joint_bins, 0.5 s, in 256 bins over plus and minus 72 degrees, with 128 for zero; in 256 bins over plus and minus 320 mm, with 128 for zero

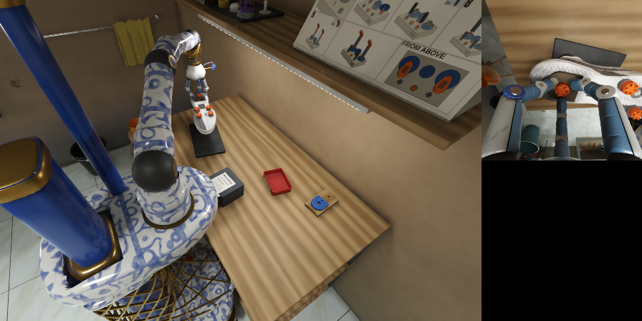R joints -66 60 -26 44 22 79 172, 411 524 215, 1 0 -100, -56 -83 -1, 32, tips 0 -24 146, 21 12 147, -21 12 147. Torso joints 592. Base. Camera 30 -457 807, 38 58 -72, 85 -53 1

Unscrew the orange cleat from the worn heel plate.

128 128 128 129 128 128 128 36 128 130 128 126 127 128 130 127 128 128 128 128 128
